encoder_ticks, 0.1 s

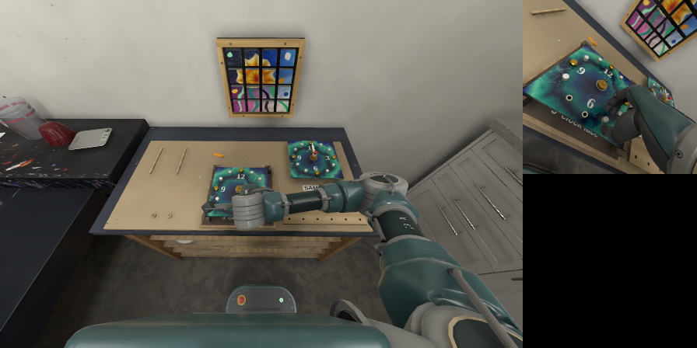R joints 59 25 -93 125 21 -99 97, 396 43 879, 0 0 -100, 100 0 0, 26, tips 15 26 124, 23 68 125, 6 68 125, -10 41 61, -22 40 55. Torso joints 730. Base. Head 0 54. Camera 126 -2 1442, 59 0 -81, 0 -100 0
2721,2327,989,3474,2289,918,3146,26,15,26,124,23,68,125,6,68,125,-10,41,61,-22,40,55,730,0,0,2048,2049,2662

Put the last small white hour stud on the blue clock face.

2730,2338,1003,3491,2304,911,3138,27,15,26,124,23,68,126,6,68,125,-10,41,65,-21,39,58,730,0,0,2048,2049,2661
